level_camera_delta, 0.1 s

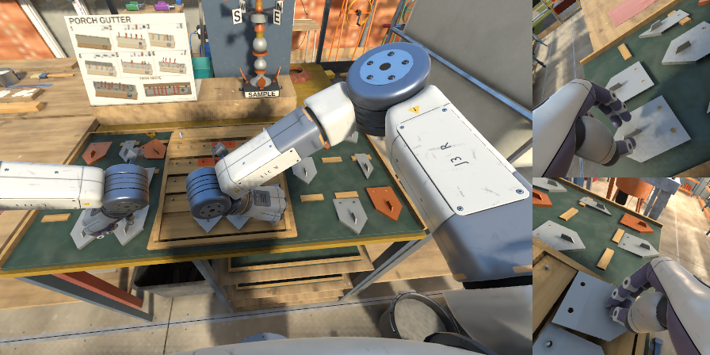R 9 478 312, 5 95 32, 99 -8 8, 0, tips 15 40 125, 24 52 126, 5 54 125, -10 43 56, -22 42 51. L -374 496 275, -7 99 15, 99 6 9, 21, tips 15 -29 125, 24 -65 125, 7 -65 125, -10 -40 66, -21 -39 60. Base. Camera 559, 0 76 65, 100 0 0

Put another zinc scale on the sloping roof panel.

R499502501500505503501t503519493i497491496m500493496r500500500l500500500 L499504501499499500500t500501500i500500500m500499500r500500500l499500500
